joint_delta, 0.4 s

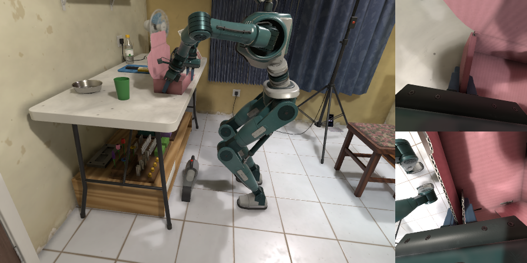R joints 90 31 -105 106 84 -75 -10, 423 -98 768, 3 0 -100, 100 -7 3, 15. L joints 101 32 -124 104 64 -53 82, 521 141 761, 43 -2 -90, -4 -100 0, 9. Torso joints 279. Base. Camera 202 1324 1153, 10 -88 -47, -99 -13 4

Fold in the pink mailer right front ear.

R499500501496499502501515 L491500496501478510509491 B500500500
